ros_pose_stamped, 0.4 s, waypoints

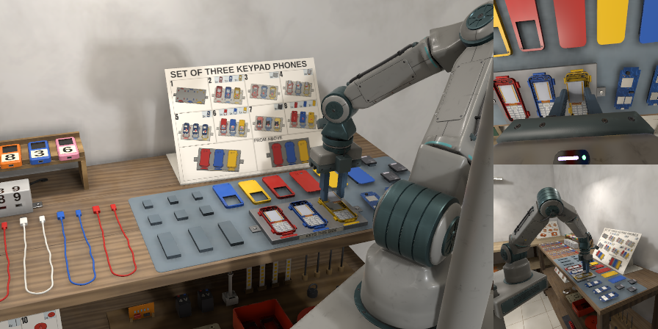R 380 -275 46, 1 -1 -100, -47 -88 0, 33. Base. Camera -242 778 716, 58 -68 -44, -76 -65 2
pose: {position: {x: 0.3804, y: -0.2749, z: 0.0458}, orientation: {x: 0.970, y: -0.244, z: 0.003, w: 0.003}}
gripper: {position: 0.0325}
base: {forward: 0.0000, left: 0.0000, turn_left: 0.000}

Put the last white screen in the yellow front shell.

pose: {position: {x: 0.3759, y: -0.2785, z: 0.0405}, orientation: {x: 0.970, y: -0.245, z: 0.003, w: 0.004}}
gripper: {position: 0.0305}
base: {forward: -0.0003, left: 0.0000, turn_left: 0.000}
